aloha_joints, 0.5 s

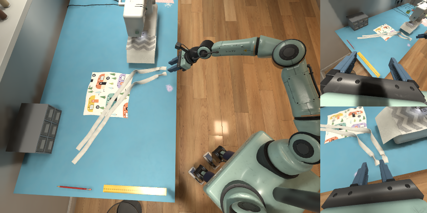R joints 27 59 39 76 139 -23 -28, 623 -129 856, 51 44 -74, 65 -76 0, 35. L joints 43 -37 -26 134 42 52 76, 172 410 1118, 81 -3 -59, -7 -100 -5, 94. Torso joints 340. Camera 285 237 1646, 25 -20 -95, -67 -74 -2
[0.745, -0.651, -0.461, 2.344, 0.740, 0.905, 1.323, 1.00, 0.479, 1.023, 0.683, 1.328, 2.418, -0.405, -0.482, 0.37, 0.340]

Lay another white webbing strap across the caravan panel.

[0.744, -0.650, -0.460, 2.343, 0.741, 0.904, 1.323, 1.00, 0.627, 0.853, 0.773, 1.526, 2.451, -0.418, -0.491, 0.37, 0.340]
